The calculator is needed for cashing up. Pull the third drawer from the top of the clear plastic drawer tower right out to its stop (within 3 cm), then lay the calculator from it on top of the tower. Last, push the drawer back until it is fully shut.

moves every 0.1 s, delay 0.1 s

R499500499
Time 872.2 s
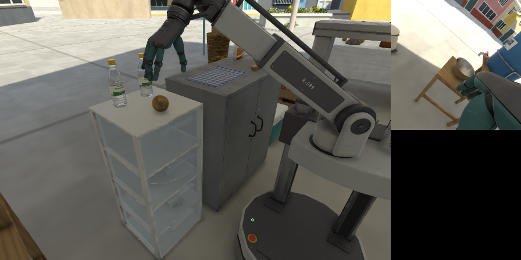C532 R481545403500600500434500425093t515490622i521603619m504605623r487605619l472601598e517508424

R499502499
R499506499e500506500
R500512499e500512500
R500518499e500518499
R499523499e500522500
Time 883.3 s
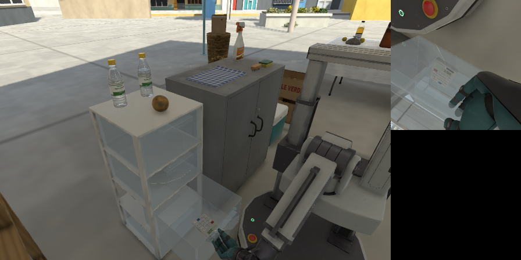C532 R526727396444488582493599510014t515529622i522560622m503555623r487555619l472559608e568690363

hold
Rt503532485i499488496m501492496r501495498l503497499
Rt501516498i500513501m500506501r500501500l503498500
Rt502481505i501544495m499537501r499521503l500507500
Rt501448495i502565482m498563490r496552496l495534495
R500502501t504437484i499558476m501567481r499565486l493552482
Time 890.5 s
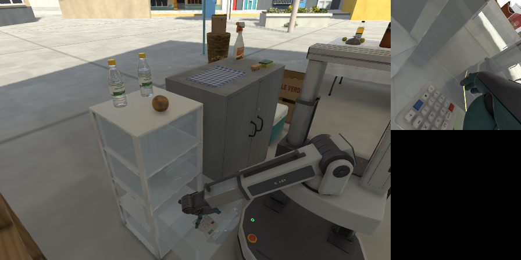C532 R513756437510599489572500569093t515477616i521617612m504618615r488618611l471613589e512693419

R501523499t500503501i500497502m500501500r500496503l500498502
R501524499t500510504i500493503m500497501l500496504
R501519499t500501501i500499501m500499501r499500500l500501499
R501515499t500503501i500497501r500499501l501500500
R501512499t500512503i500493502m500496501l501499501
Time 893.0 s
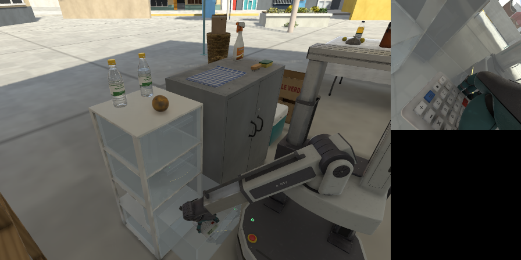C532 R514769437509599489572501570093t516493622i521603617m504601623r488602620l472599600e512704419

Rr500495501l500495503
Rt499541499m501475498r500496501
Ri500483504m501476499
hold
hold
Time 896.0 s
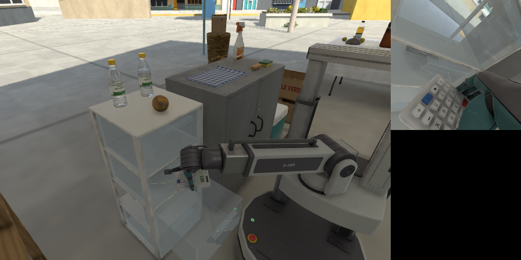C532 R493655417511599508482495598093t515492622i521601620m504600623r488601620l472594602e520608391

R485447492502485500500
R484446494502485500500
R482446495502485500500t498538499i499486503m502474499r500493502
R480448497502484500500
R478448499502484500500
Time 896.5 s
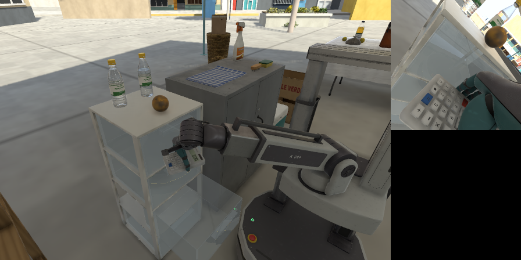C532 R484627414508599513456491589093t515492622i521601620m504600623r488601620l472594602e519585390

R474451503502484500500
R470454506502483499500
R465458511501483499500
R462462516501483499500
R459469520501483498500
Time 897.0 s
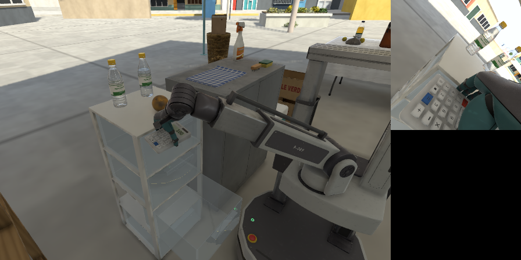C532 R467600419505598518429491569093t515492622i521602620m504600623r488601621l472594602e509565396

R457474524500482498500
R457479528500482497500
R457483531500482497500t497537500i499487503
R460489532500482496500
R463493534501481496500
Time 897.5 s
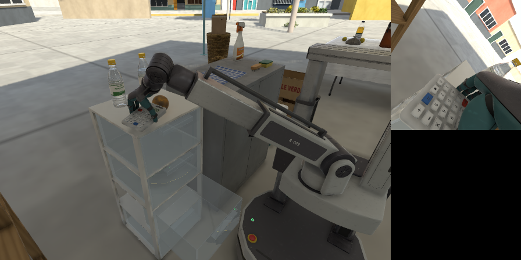C532 R446590432506598519411496545093t515491622i521601620m504600623r488600621l472594602e490553415

R468498536501481496500
R472503539500482497500
R480509543497484499500
R488514545496487500500i500489502m501475499
R497516541495493502500
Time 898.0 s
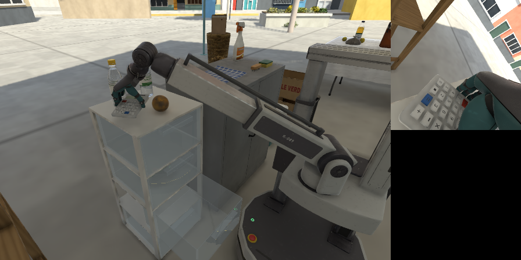C532 R432591453505598520401502515093t514490622i521601620m504599623r488600621l472594602e480553441

R503516531494498503500
R505510517
R502503505499500501500
hold
R500499498t500538500i499490502
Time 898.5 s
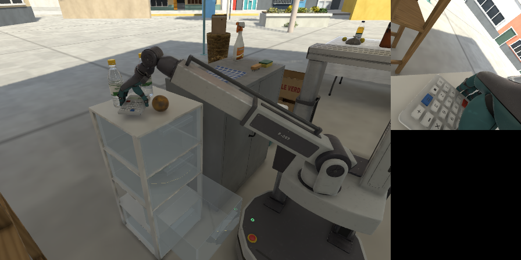C532 R432597464502599514401500510093t514490622i521600620m504599623r488600621l472594602e482557452

hold
hold
R500499498
hold
hold
R500499498
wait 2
R499507499i499490502r500493502
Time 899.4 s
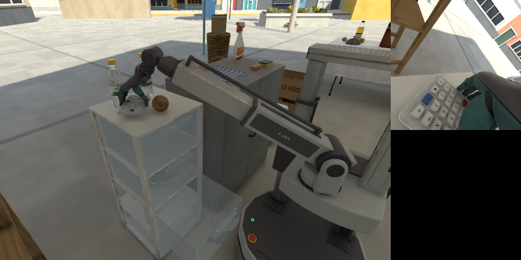C532 R433597463502599514401500510093t515491622i521601620m504599623r487600621l472594602e482557451

R499515499
R500517498
R500515498
R500511499
R500508499
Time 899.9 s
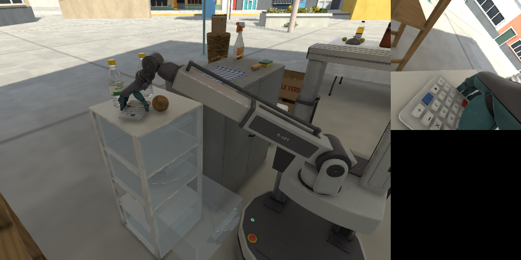C532 R433604463502599514401500510093t515491622i520601619m504599623r487600621l472594602e482564451

R500506499
R500505498
hold
R500501499t499528502i500493502m501482500r501495501
Rt499509502i500498501m500494501r500498500
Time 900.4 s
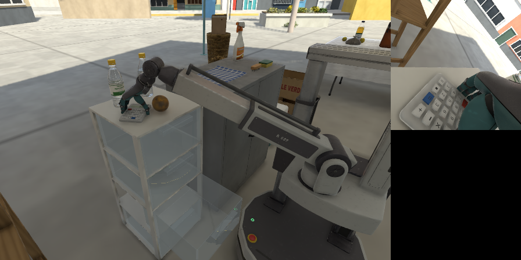C532 R433606463502599513401500510093t515491622i520601619m504599623r487600621l472594602e482565451

Rt500499500i500500499m500501500r500501500
Ri500500499l500501500
Ri500501499m500501500r500501500
Rt500499500r500501499l500502499
Rt500497498i500503498m500503500r500502499l500503499
Rt499494496i500508496m500509497r500506497l500506497
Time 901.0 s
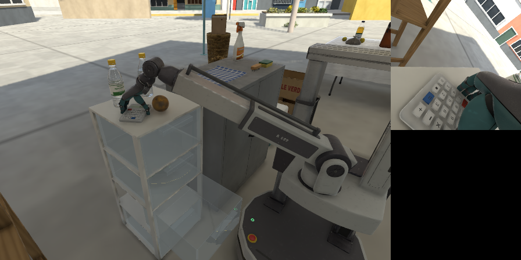C532 R433607463502599514401500510093t515488621i520603618m504602623r487602620l472595602e482566451

Rt500494496i500509496m500510496r500509496l501506497
Rt500497498i501507497r500508496l500509494
Ri501502499l500506496
Ri501500500r500503499
Ri500498501l500504497
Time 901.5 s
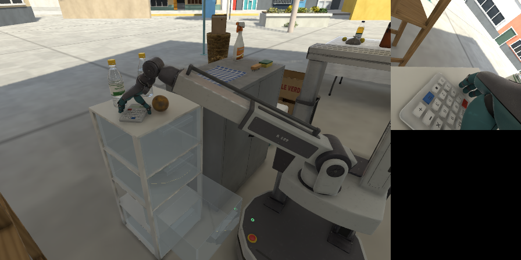C532 R433607463502599514401500510093t515482618i521612614m504612619r487611616l472605596e483566451

Ri500499501
hold
R500498498
R500490498
R500480497
R502474494501499500500
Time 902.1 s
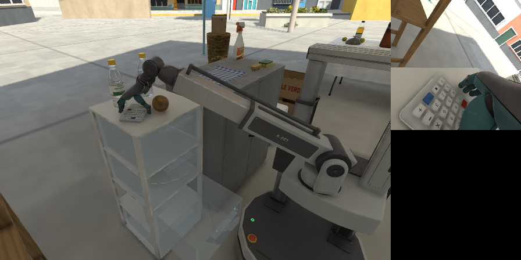C532 R433604463502599514401500510093t515483618i521611615m504612619r487613616l472608594e482562451

R507474489502498500500t500502501i500498501m500497501r500495502l500498501
R517481477505497501500t500506503i500494503m500494503r500492504l500495503
R527488465508495501500t500509504i500491504m500491503r500489503l500493505
R533493457511494500500t500511503i500490504m500489502r500489502l500492505
R536496454512493499500i500491504m500489501r500489500l500492505
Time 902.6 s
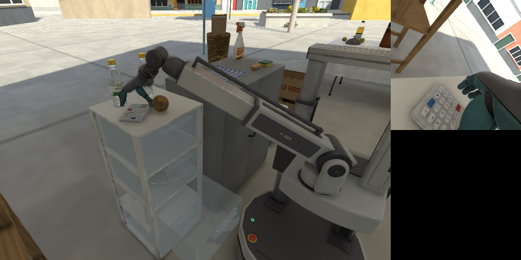C532 R441594453499597522400498504093t515489621i521604618m504605622r487604619l472603597e494556437

R537500453512493498500t500505501i500493503m500490501r500489500l500493504
R537505453512492497500t500504500m500490500r500489500
R536510453513492496500t500504500i500495501m500490500r500489500l500496502
R535516455513492495500t500507500i500493502m500489500r500489500l500495502
R533522457512493495500t500509500i500491501m500489500r500489500l500493503
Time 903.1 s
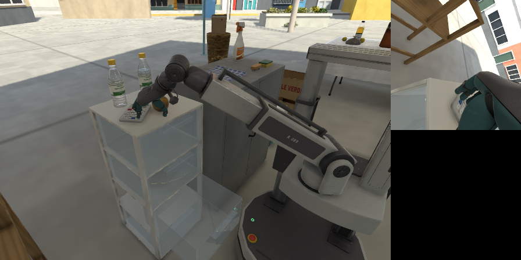C532 R461596430498590544400502491078t515498622i521594622m504589623r487587620l472594602e513562411

R532528458512492494500t500511500i500491501m500489500r500489500l501491503
R530533460512492493500t500511500i500490500m500489500r500495500l501492503
R528537462512493493500t500510500i500490500m500495500r500495500l501491502
R526541464512493492500t500508500i500489500m500495500r500497500l500491502
R524542467511493492500t500508500i500494500l500491502
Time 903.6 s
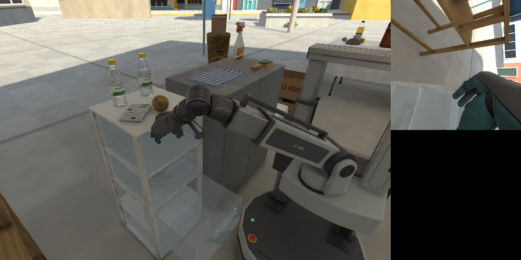C532 R478612410499578563403515479049t515513622i521579623m504575623r487575620l473581606e527579390

R522545469511494492500t500508500i500495500l500499500
R521547470511494492500t500502499m500498500l500498500
R520549471512494491500t501514496i500490499m500495499l500499500
R519549473512495491500t499500500i500499500m501500500
R519550474511495491500t500501500m500501500
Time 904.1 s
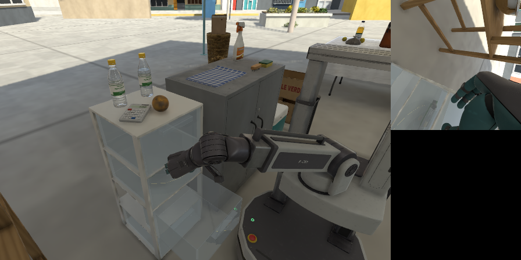C532 R491638394501560580410536474028t516526620i521568622m504569622r487573620l472575607e536602373

R519550475511494492500t499497502
R519551477511494492500
R519552478511494492500
R520551479511494493500
R521551479511493493500
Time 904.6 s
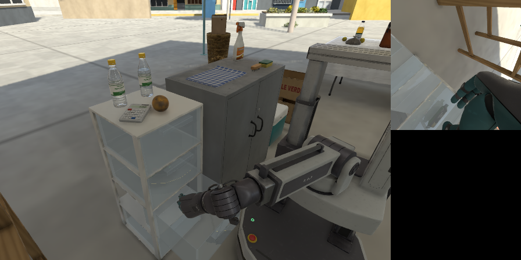C532 R500662383499542591418552475034t515523622i521572623m504572623r487573620l472575607e543627358

R522551481511492493500
R523552483510492493500
R523553486509491493500
R523553488509491494500
R524554491509490494500
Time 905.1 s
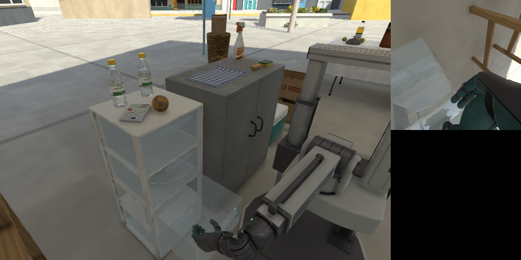C532 R512689375488523596429566475034t515523622i521572623m504572623r487573620l472575607e555653349

R523554494509489494500
R522554499509488494500
R521554503508488495500
R519555509507487495500
R515555514507486494500
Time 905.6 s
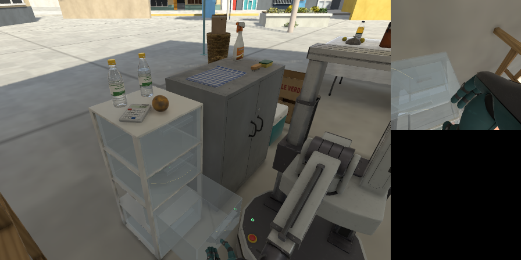C532 R523717374468507595441576474034t515523622i521572623m504572623r487573620l472575607e569680350

R510552520507486494500
R506547524507486494500
R500538526505488494500
R494528525504491494500
R488515522502495496500
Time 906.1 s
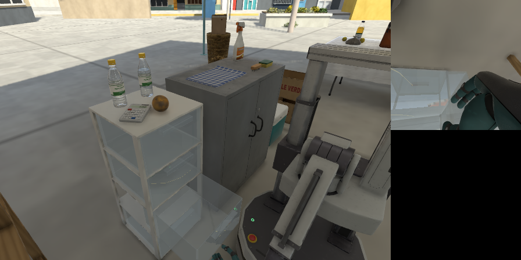C532 R525742386446499584456586472034t515523622i521572623m504572623r487573620l472575607e574699363

R483506520
R479501520500499499500
R475500521
R468499527
R462499532
